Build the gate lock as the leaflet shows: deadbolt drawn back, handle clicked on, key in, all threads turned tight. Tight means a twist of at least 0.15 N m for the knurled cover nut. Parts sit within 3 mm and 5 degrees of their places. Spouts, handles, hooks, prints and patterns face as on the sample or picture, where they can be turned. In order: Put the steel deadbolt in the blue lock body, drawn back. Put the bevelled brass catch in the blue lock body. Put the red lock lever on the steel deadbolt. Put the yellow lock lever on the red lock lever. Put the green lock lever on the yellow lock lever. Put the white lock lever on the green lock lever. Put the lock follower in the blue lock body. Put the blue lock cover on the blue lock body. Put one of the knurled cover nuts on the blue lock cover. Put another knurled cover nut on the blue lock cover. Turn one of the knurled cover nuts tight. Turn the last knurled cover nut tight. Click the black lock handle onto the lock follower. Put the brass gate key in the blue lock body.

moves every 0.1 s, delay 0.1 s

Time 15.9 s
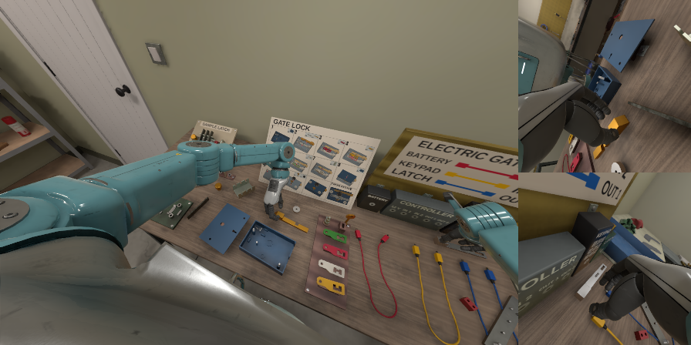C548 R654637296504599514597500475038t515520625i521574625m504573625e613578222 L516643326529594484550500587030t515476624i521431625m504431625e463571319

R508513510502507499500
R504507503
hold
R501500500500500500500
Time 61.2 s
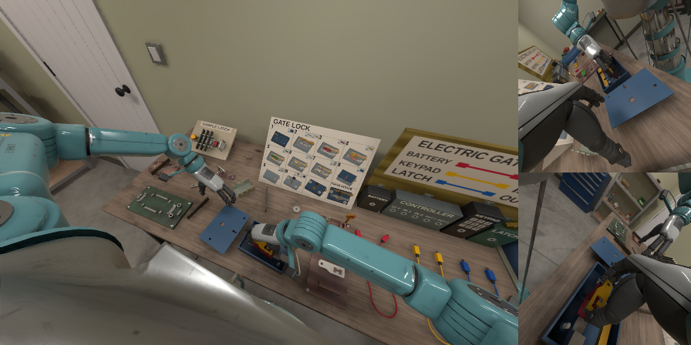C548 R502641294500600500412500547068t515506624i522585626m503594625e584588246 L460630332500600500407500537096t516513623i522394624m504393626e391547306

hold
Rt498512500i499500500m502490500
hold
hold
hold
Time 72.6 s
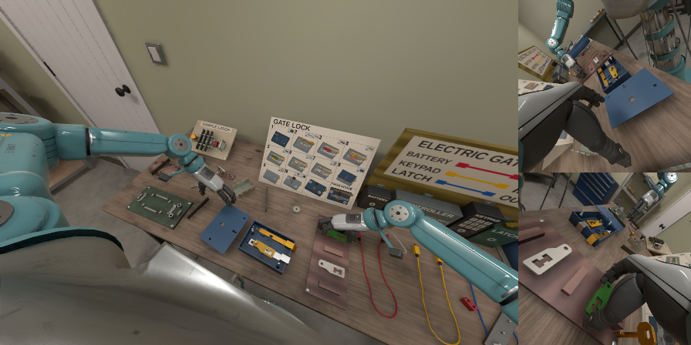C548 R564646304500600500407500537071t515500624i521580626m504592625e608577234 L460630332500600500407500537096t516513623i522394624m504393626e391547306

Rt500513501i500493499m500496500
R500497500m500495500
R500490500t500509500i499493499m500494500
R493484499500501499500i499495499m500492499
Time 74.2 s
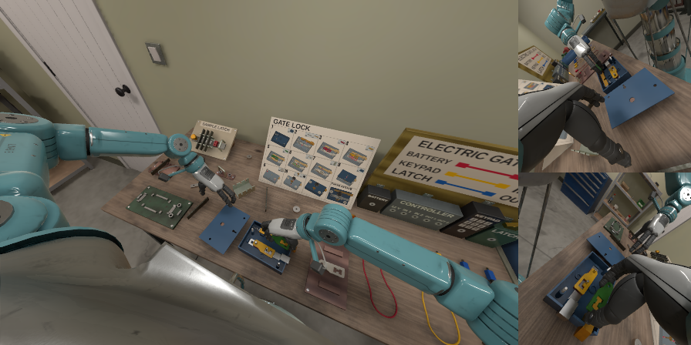C548 R511637295500600500411500546061t515505625i521570625m503593626e592583245 L460630332500600500407500537096t516513623i522394624m504393626e391547306

R482513496
R494512499
R500507500
hold
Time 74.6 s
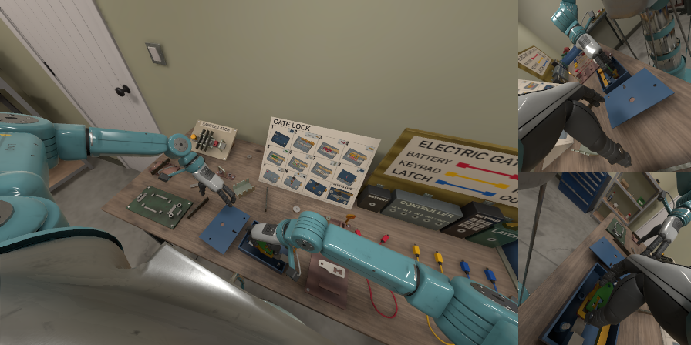C548 R502641294500600500412500548061t515505625i521570625m503593626e585587247 L460630332500600500407500537096t516513623i522394624m504393626e391547306

hold
hold
hold
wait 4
R500502498501494501500
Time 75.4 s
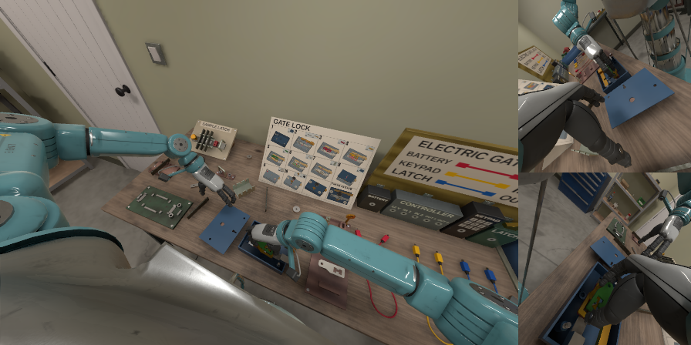C548 R502641294500600500412500548061t515505625i521570625m503593626e585587246 L460630332500600500407500537096t516513623i522394624m504393626e391547305

R500505496501489502500
R501506497501490501500
R501507498501494501500
R500509499
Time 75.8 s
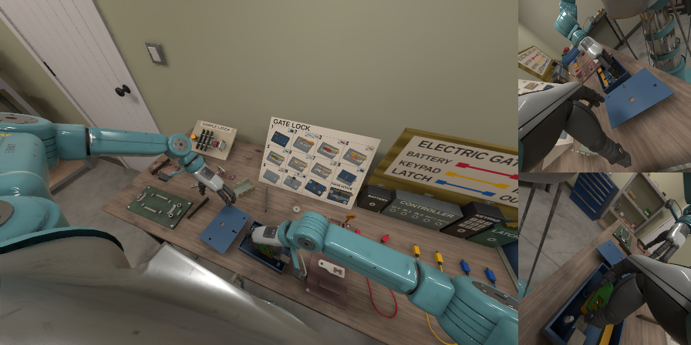C548 R502643293499600502407498537061t515505625i521570625m503593626e586586247 L460630332500600500407500537096t516513623i522394624m504393626e391547305

R500510499
R500507500
hold
R500500500
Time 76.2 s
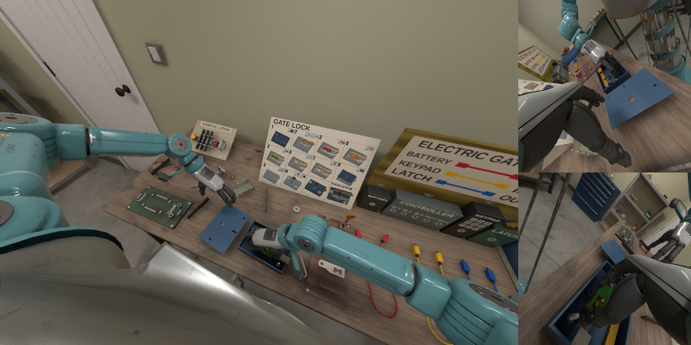C548 R502646293498600502407497536061t515505625i521570625m503593626e585587246 L460630332500600500407500537096t516513623i522394624m504393626e391547305

hold
hold
hold
hold
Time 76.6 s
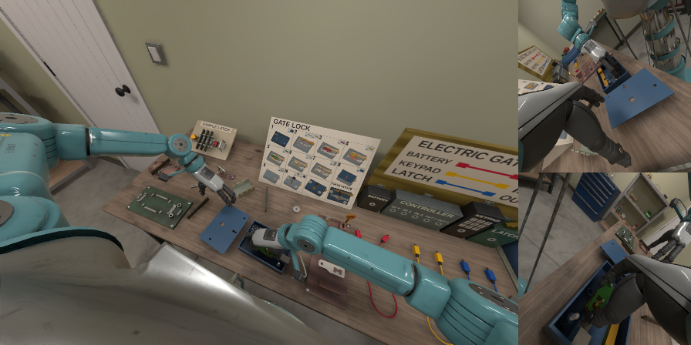C548 R502646293498600502407497536061t515505625i521570625m503593626e585587246 L460630332500600500407500537096t516513623i522394624m504393626e391547306

hold
hold
Rt498511500m501489499
hold
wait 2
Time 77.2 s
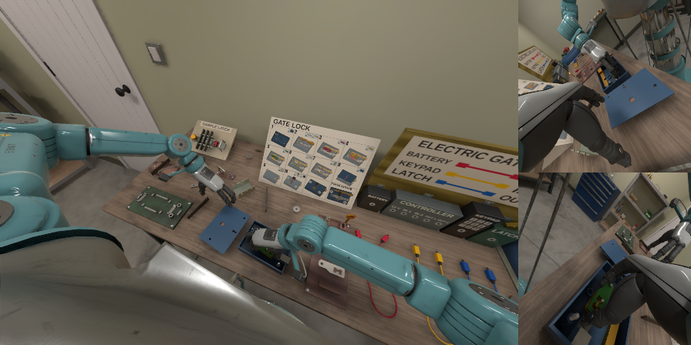C548 R502646293498600502407497536061t514505625i521570625m504593626e585587246 L460630332500600500407500537096t516513623i522394624m504393626e391547306

hold
Rt500506500m501494500
Rt500501500m500499500
Rt500499500i500501500m500501500
Rt500498500i500502500m500502500
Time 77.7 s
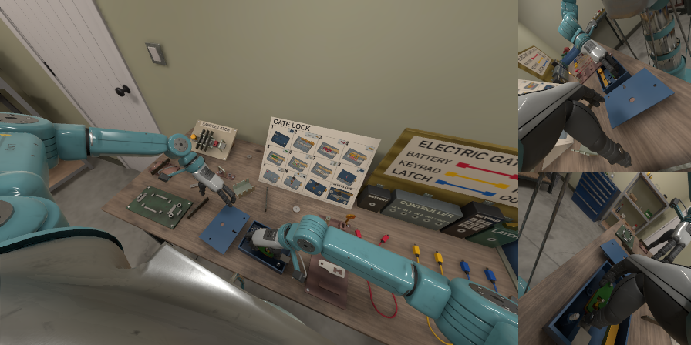C548 R502646293498600502407497536063t514504624i521570624m504594626e585587246 L460630332500600500407500537096t516513623i522394624m504393626e391547305

Rt500498500i500503500m500502500
Rt500497500i500504500m500502500
Rt500493500i500513501m500507500
Rt501490500i500521501m500510500
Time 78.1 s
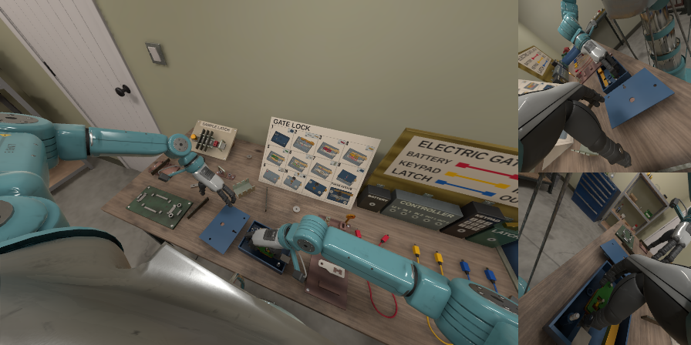C548 R502646293498600502407497536068t514502624i521574625m504596626e585587246 L460630332500600500407500537096t516513623i522394624m504393626e391547305

Rt501494500i500522501m500507500
Ri500515500m500501500
R500497500m501497499
R500490500m501496499
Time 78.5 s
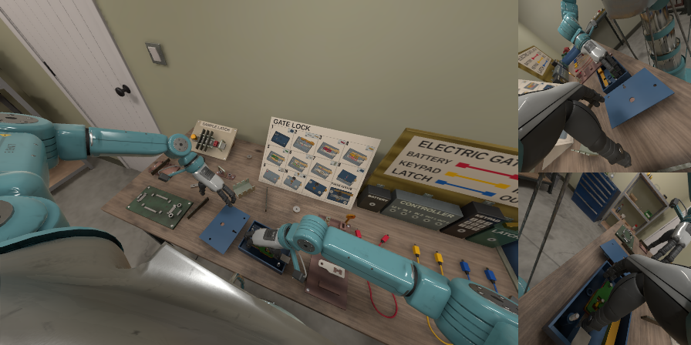C548 R502646293498600502407497536090t515496625i521598626m504603626e585587246 L460630332500600500407500537096t516513623i522394624m504393626e391547305

R504481499m500496500
R513474496
R527477493499500499500
R543489489e536484484
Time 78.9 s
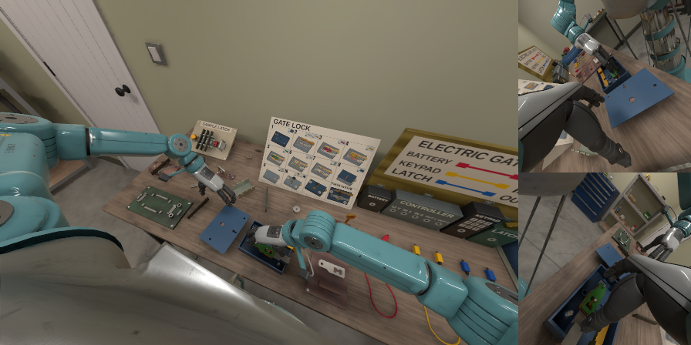C548 R508637291498600502407498536089t515495625i521598626m504599625e592583245 L460630332500600500407500537096t516513623i522394624m504393626e391547305

R552499486
R556503485499501500500
R556504485
R555504485
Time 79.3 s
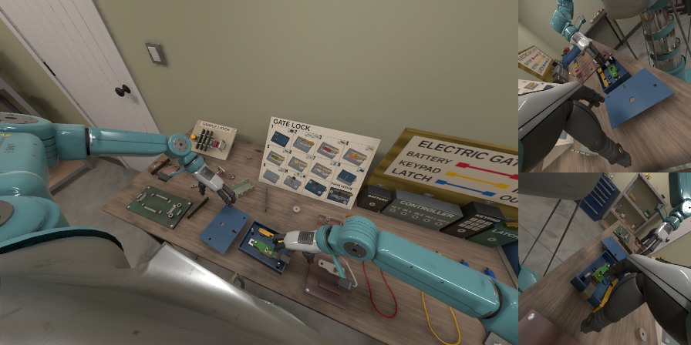C548 R527637286499600501407498537089t515495625i521598626m504598625e604578237 L460630332500600500407500537096t516513623i522394624m504393626e391547305

R554503485499500499500
R552503486
R543505489
R528508493
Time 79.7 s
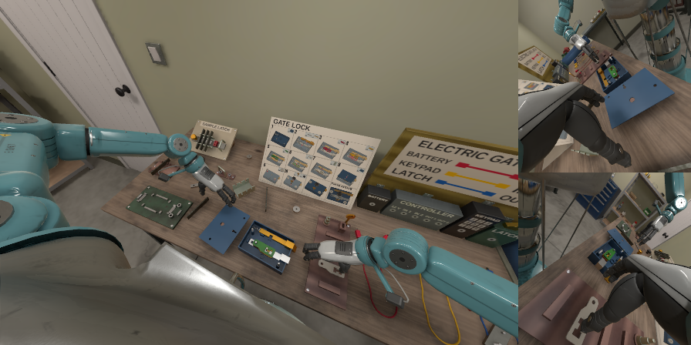C548 R549638280500600501407499537089t515495625i521598626m504598625e616572222 L460630332500600500407500537096t516513623i522394624m504393626e391547305

R515508496499501499500
hold
hold
hold
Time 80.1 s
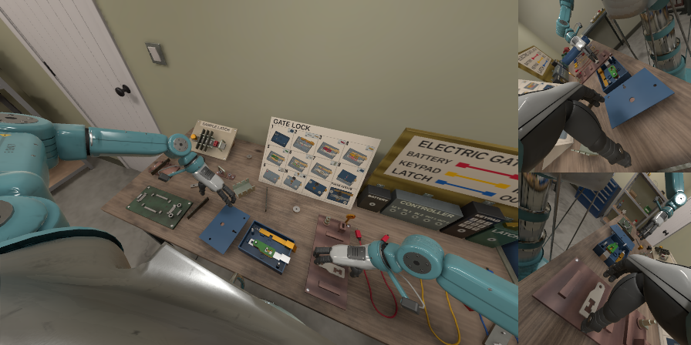C548 R555641278500600500407500537089t515495625i521598626m504598625e618571217 L460630332500600500407500537096t516513623i522394624m504393626e391547305

hold
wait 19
R500506501501499501500
R499512502
R499514502
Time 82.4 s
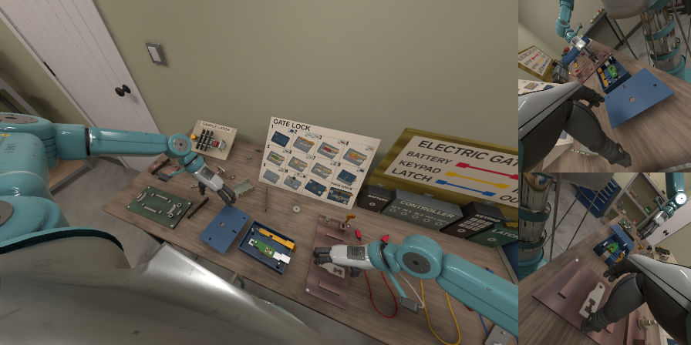C548 R555641279500600500407500537089t515495625i521598626m504598625e618571218 L460630332500600500407500537096t516513623i522394624m504393626e391547306

R500512502
R501508500
hold
R500500500
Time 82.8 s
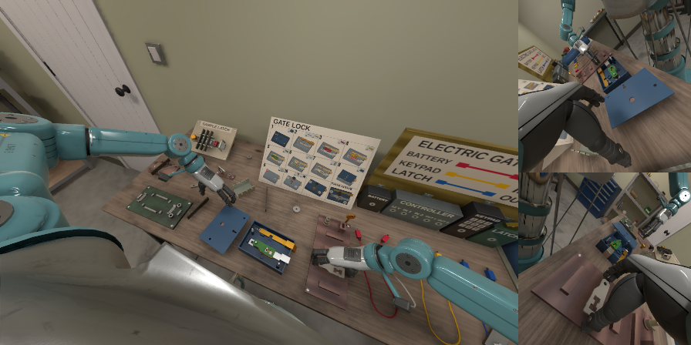C548 R554646279499600501407499537089t515495625i521598626m504598625e617573218 L460630332500600500407500537096t516513623i522394624m504393626e391547305

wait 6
Rt500502500i500499500m500498500
Rt500504500i500496500m500495500
Rt500504500
Rt500504500i500497500m500495500
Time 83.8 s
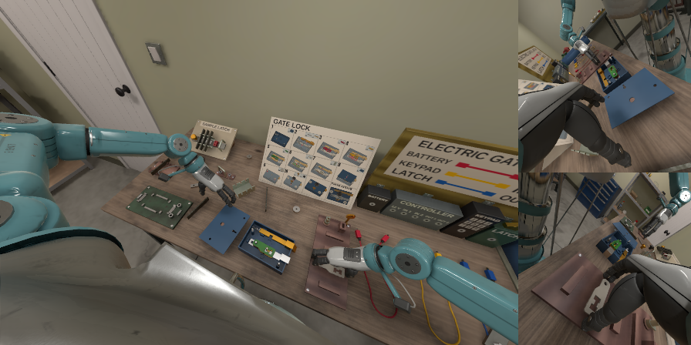C548 R554646279499600501407499537082t515498625i521595626m504595625e617573218 L460630332500600500407500537096t516513623i522394624m504393626e391547305

Rt500504500i500497500m500495500
Rt500504500i500497500m500495500
Rt500504500i500497500m500495500
Rt500499500i500497500m500495500
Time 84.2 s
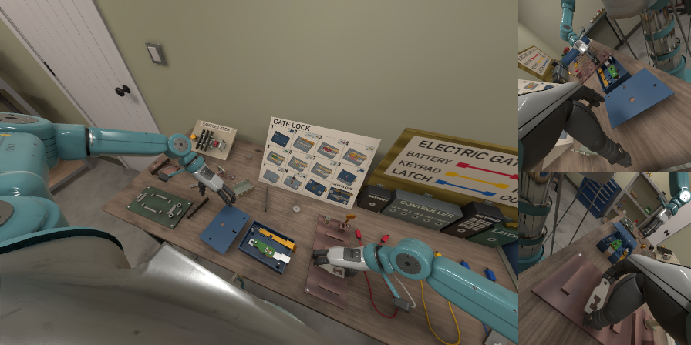C548 R554646279499600501407499537075t515501625i521592626m504590625e617573218 L460630332500600500407500537096t516513623i522394624m504393626e391547305

Rt500503500i500499500m500499500
Rt500508501i500497501
R500499500t500514501i500495501m500499500
R500493500i500494500e502494502
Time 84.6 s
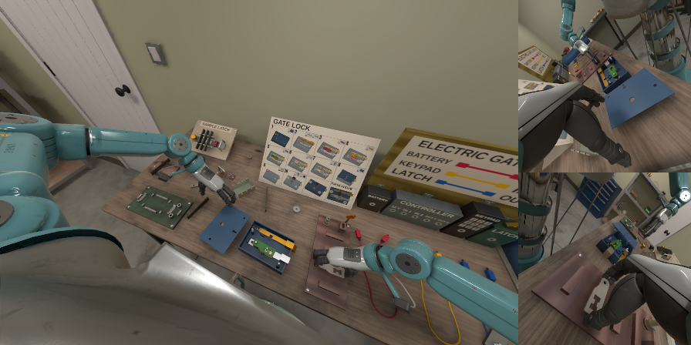C548 R554646279499600501407499537073t515503625i521592626m504589626e617573218 L460630332500600500407500537096t516513623i522394624m504393626e391547305

R497486501t500510500i500492500m501496499
R485482505500501500500
R469482509500502500500
R455486513500503500500t501510500
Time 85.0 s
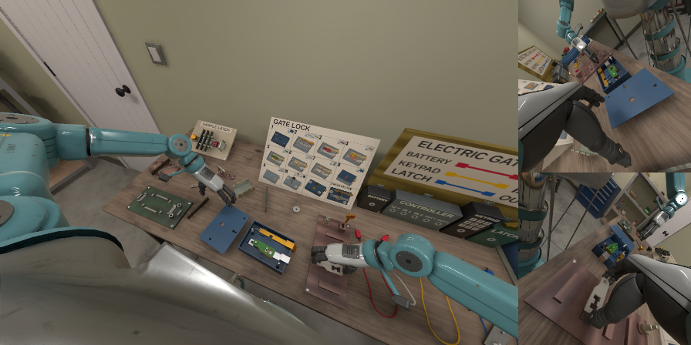C548 R548640281500600501407499538072t515504625i522592626m504588625e616572222 L460631332500600500407500537096t516513623i522394624m504393626e391547306

R448491515500504500500
R445494515500504500500
R445494516500503500500
R445494516500503500500
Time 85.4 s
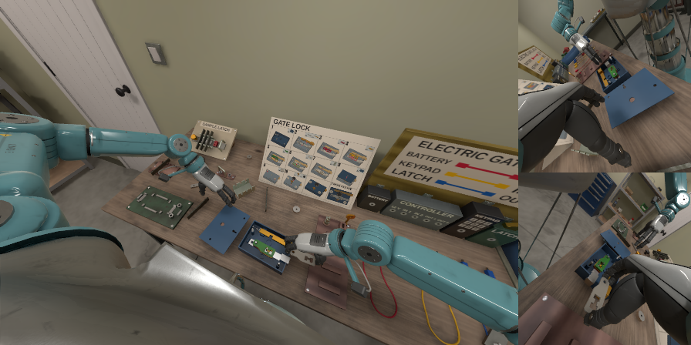C548 R529637286500600501409500542071t515504625i522592626m504588625e608577232 L460631332500600500407500537096t516513623i522394624m504393626e391547306

R445495515500504500500
R449500514500504500500
R456506512500503500500e463510522
R472512507
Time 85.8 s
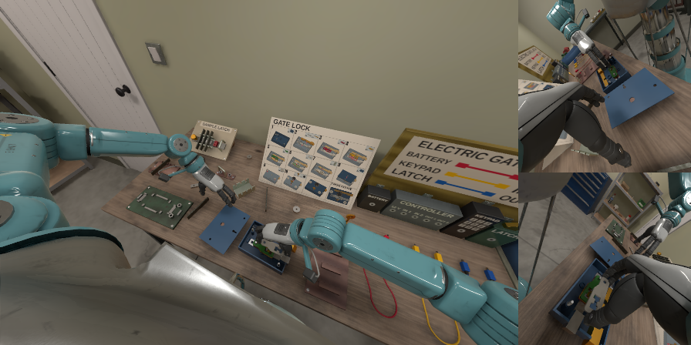C548 R505637293500600500412500547071t515504625i522592626m504588625e589584247 L460631332500600500407500537096t516513623i522394624m504393626e391547306

R488515503
R498511501
R500505500
hold
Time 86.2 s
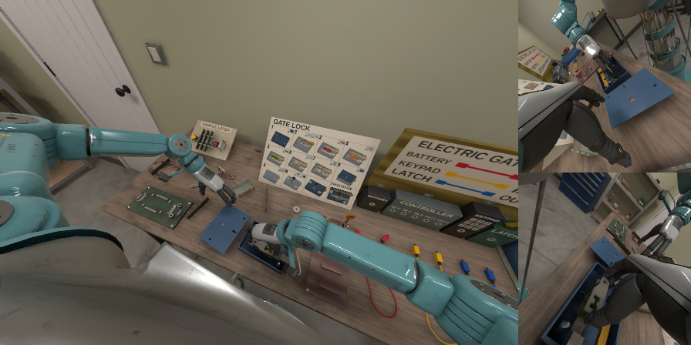C548 R502641294500600500412500547071t515504625i522592626m504588625e585586248 L460631332500600500407500537096t516513623i522394624m504393626e391547306

hold
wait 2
Rt502510500i498493500m500498500
hold
hold
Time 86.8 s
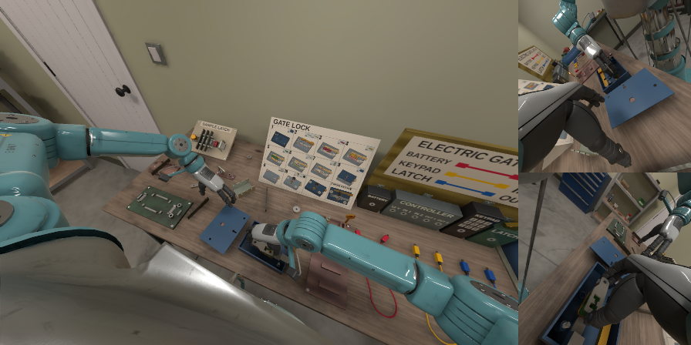C548 R502641294500600500412500547072t516504625i521592625m504588625e585586247 L460631332500600500407500537096t516513623i522394624m504393626e391547306

hold
hold
hold
R501502501500502500500
R502505502500503500500
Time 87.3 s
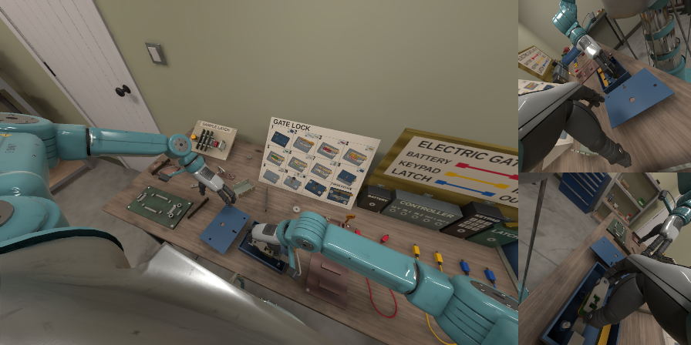C548 R502642294500600500412500548072t517504625i521592625m504588625e585586247 L460631332500600500407500537096t516513623i522394624m504393626e391547306

R502506502500503501500t499510500
R501506502
R501507501500501500500
R500507500
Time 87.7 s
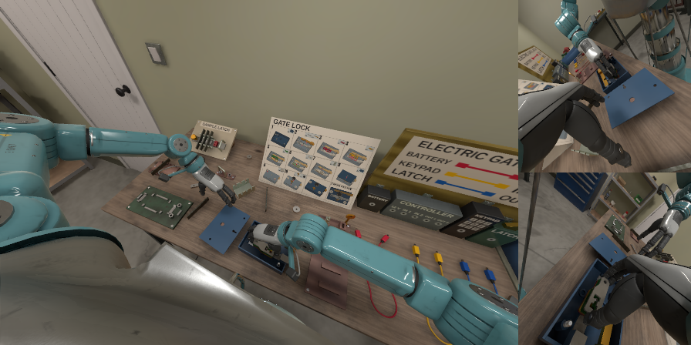C548 R503644295499600500414499550072t516504625i521592625m504589625e585587246 L460631332500600500407500537096t516513623i522394624m504393626e391547306

hold
R500502500
hold
hold
hold
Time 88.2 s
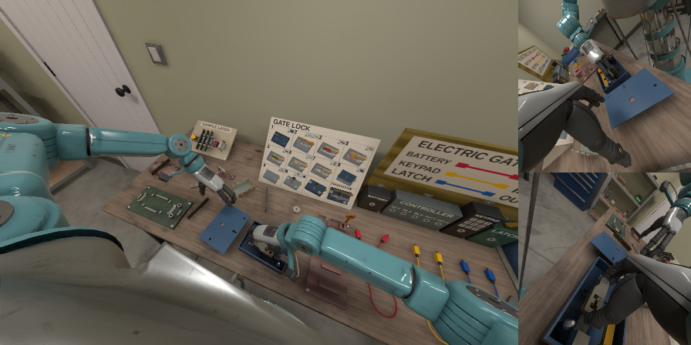C548 R503645295500600500414500551071t516504625i521592625m504589625e585588246 L460631332500600500407500537096t516513623i522394624m504393626e391547306

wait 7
Rt500506500i500495501m500498500
Rt500501500i500499500m500499500
Rt500499500i500501500m500501500
Rt500499500i500502500m500502500
Rt500498500i500502500m500503500
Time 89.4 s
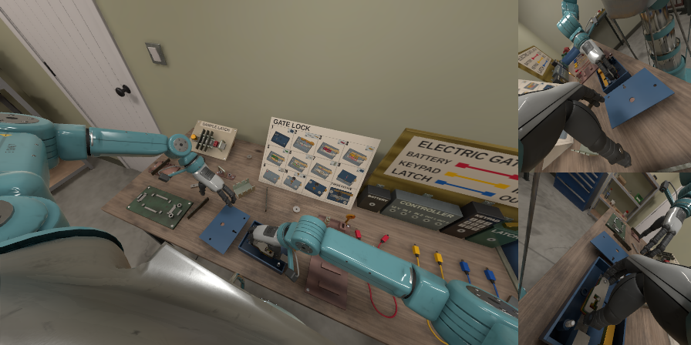C548 R503645295500600500414500551074t516502624i521593625m504589625e585588246 L460631332500600500407500537096t516513623i522394624m504393626e391547306

Rt500498500i500502500m500503500
Rt500493500i500506500m500508500
Ri500504500
hold
hold
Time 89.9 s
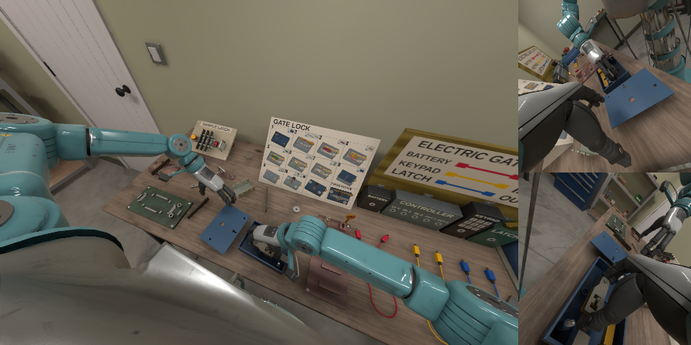C548 R503646295500600500414500551086t515497624i521599625m504597625e585588246 L460631332500600500407500537096t516513623i522394624m504393626e391547306

R500498500
R500495500
R500490500
R500484500
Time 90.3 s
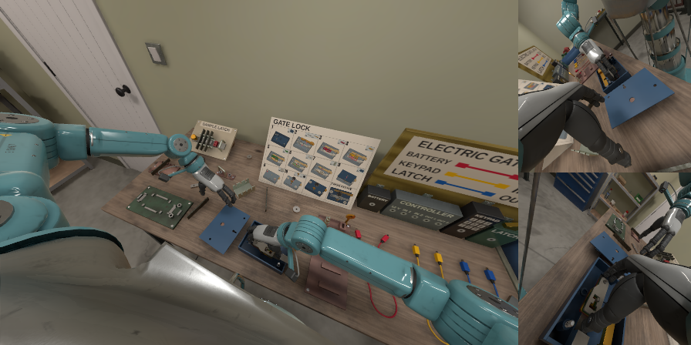C548 R503645295500600500414500551089t515495624i521599625m504598625e585588246 L460631332500600500407500537096t516513623i522394624m504393626e391547306

R500481500
R501483501
R500488500
hold
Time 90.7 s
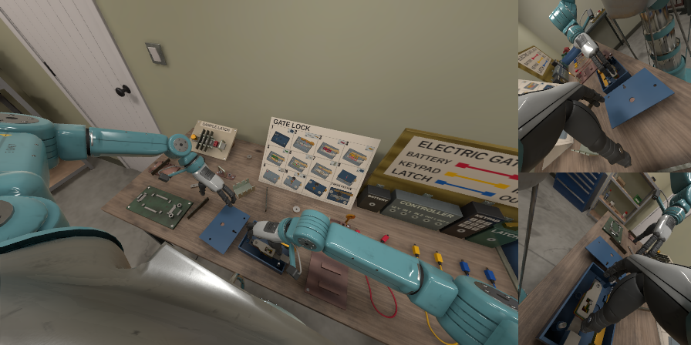C548 R503638295500600500414500551089t515495624i521599625m504598625e586586247 L460631332500600500407500537096t516513623i522394624m504393626e391547306

hold
hold
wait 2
R506497503t500503500i500497500m501497500
R514494506500501500500t500509500i500491500m501491500
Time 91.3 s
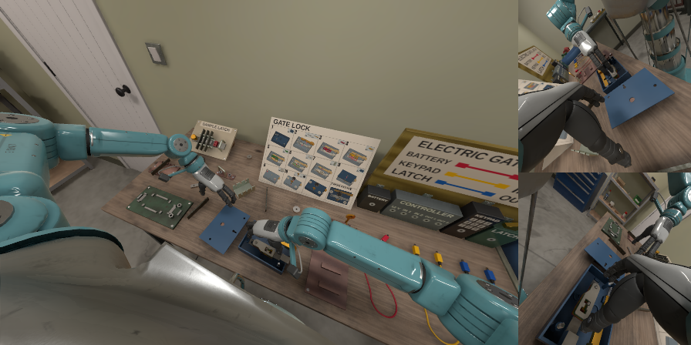C548 R503636295500600500414500551088t515495624i521598625m504598625e587585247 L460631332500600500407500537096t516513623i522394624m504393626e391547306

R528494511t500512500i500488500m500488500
R539496515500502500500t499512500i500488500m500488500
R549498518500503500500t499511500i500488500m500488500
R553498520t500511500i500488500m500488500
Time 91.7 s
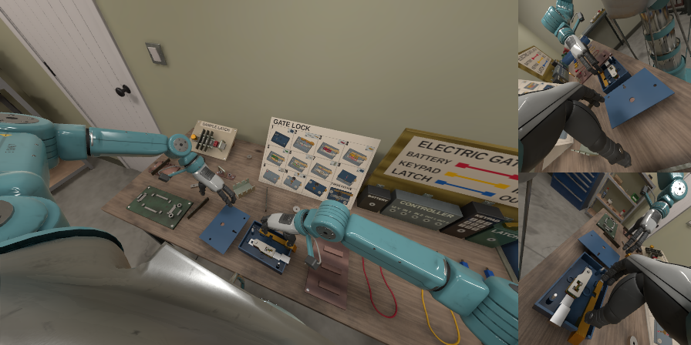C548 R515634300500600500415500553063t515507625i521585625m504585625e593582246 L460631332500600500407500537096t516513623i522394624m504393626e391547306

R554497520500502500500t500510500i500488500m500488500
R554497521500503500500t500510500i500488500m500488500
R554498520500503500500t500509500i500489500m500489500
R554498520500502499500t500510500i500495500m500495500
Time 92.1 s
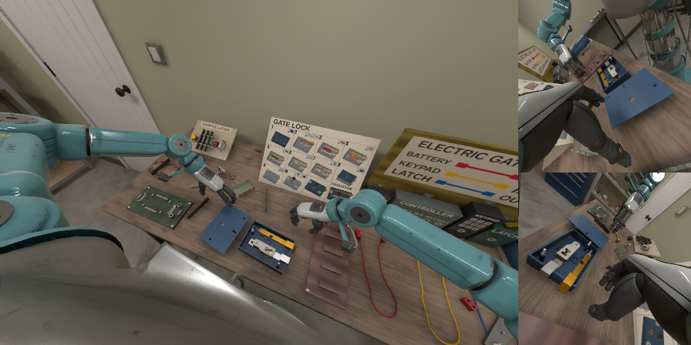C548 R541633309499600500417499556034t515521625i521569625m504569625e604575241 L460631332500600500407500537096t516513623i522394624m504393626e391547306

R551498519500502499500t500500499m500499500
R546499518500502500500t500504499i500496499m500498500e507491499
R533503513500502500500t500501500i500498500m500498500
R520506508t500502500m500499500
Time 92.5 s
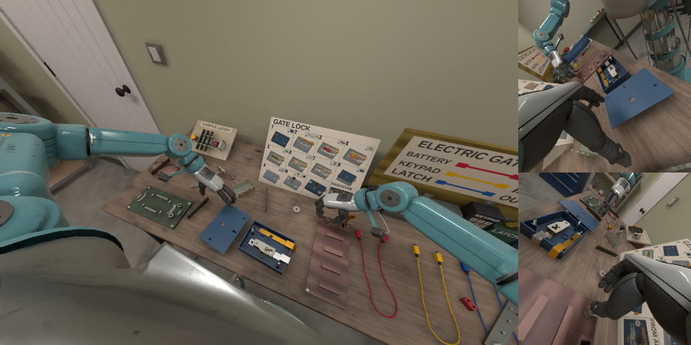C548 R558633316499600500419499558027t515525624i521566625m504567625e607572240 L460631332500600500407500537096t516513623i522394624m504393626e391547306

R508505503t501506499i500497499m500499499
Rt500501500i501500500m500499500
Rt500502500i500499500
Rt500504500i500497500m500498500
Rt500500501i500501500m500501500
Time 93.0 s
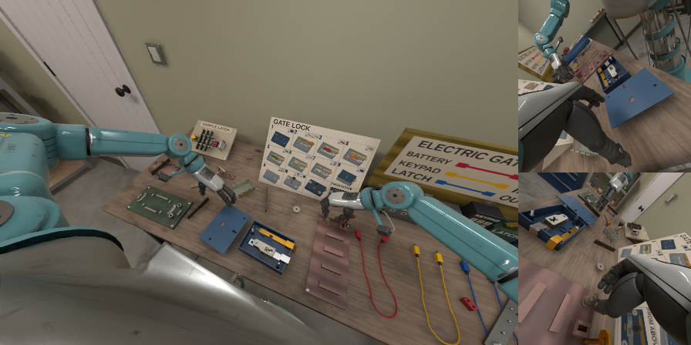C548 R561634317500600500419500558022t515528624i521564625m504565625e607572240 L460630332500600500407500537096t516513623i522394624m504393626e391547306

Rm500501500
hold
Rt500499500
hold
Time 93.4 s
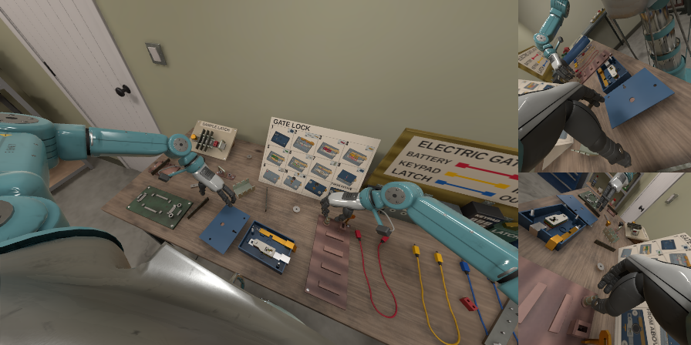C548 R561634317500600500419500558022t515528625i521565625m504565625e607572240 L460631332500600500407500537096t516513623i522394624m504393626e391547306

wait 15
R500505500
R500510500
R500515500500501500500
R500516501501501500500
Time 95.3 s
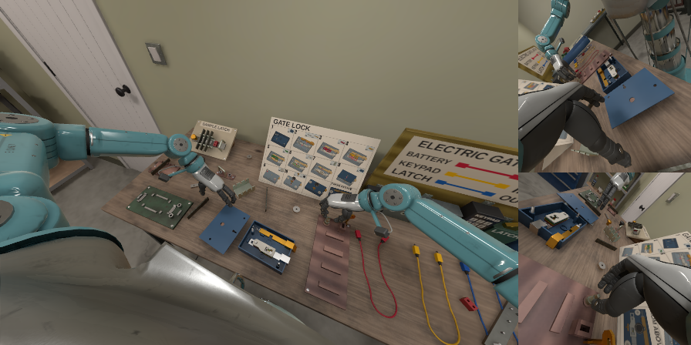C548 R561637317500600500419500559022t515528625i521565625m504565625e606573240 L460631332500600500407500537096t516513623i522394624m504393626e391547306

R500514500
R500510500
R500506500
hold
